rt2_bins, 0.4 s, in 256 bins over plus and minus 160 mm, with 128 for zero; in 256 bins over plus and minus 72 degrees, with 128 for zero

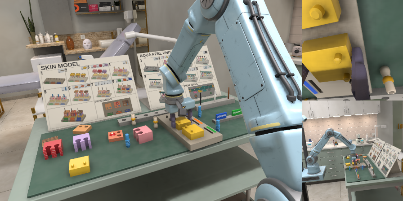R 574 -40 48, 1 -1 -100, -7 100 -1, 60. Camera -77 265 409, 89 -30 -34, -34 -94 -7

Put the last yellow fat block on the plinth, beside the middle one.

0 128 130 132 128 128 128 13
